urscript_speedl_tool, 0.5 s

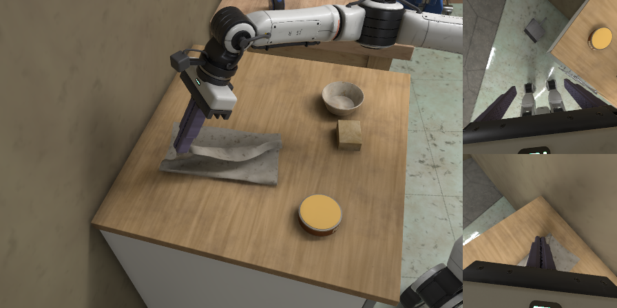R -136 628 543, -45 87 -21, -44 -1 90, 3. L 356 551 241, 0 100 0, -47 0 88, 128. Camera 730, -4 77 63, 100 6 0

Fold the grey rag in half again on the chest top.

speedl(in_tool([-0.028, 0.144, -0.005, -0.38, 0.06, 0.61]), a=5) # right
rq_move(244) # right
speedl(in_tool([0.000, 0.000, 0.000, 0.00, 0.00, 0.00]), a=5) # left
rq_move(0) # left
